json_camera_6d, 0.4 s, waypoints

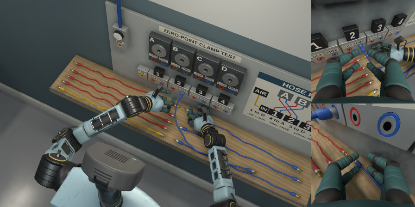R 179 35 1776, -27 -53 80, 96 -23 17, 17, tips 19 -17 131, 19 16 131, -19 17 131, -19 -17 131. L 55 -21 1646, 65 -15 74, 62 67 -41, 16, tips 19 17 131, 19 -16 131, -19 -16 131, -19 17 131. Base. Camera 1559, 2 -53 -85
{"right": {"position": [0.179, 0.035, 1.776], "rotation": [-0.093, -0.815, -0.572, 0.959, -0.228, 0.169], "gripper": 0.017, "thumb": [0.019, -0.017, 0.131], "index": [0.019, 0.016, 0.131], "middle": [-0.019, 0.017, 0.131], "ring": [-0.019, -0.017, 0.131]}, "left": {"position": [0.055, -0.021, 1.646], "rotation": [0.438, -0.724, -0.533, 0.616, 0.674, -0.408], "gripper": 0.016, "thumb": [0.019, 0.017, 0.131], "index": [0.019, -0.016, 0.131], "middle": [-0.019, -0.016, 0.131], "ring": [-0.019, 0.017, 0.131]}, "base": [0.000, 0.000, 0.000]}

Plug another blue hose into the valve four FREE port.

{"right": {"position": [0.177, 0.037, 1.790], "rotation": [-0.093, -0.815, -0.572, 0.960, -0.225, 0.164], "gripper": 0.017, "thumb": [0.019, -0.017, 0.131], "index": [0.019, 0.017, 0.131], "middle": [-0.019, 0.017, 0.130], "ring": [-0.019, -0.017, 0.131]}, "left": {"position": [0.055, -0.020, 1.645], "rotation": [0.437, -0.724, -0.534, 0.615, 0.674, -0.409], "gripper": 0.017, "thumb": [0.019, 0.017, 0.132], "index": [0.019, -0.017, 0.131], "middle": [-0.019, -0.017, 0.131], "ring": [-0.019, 0.017, 0.131]}, "base": [0.000, 0.000, 0.000]}
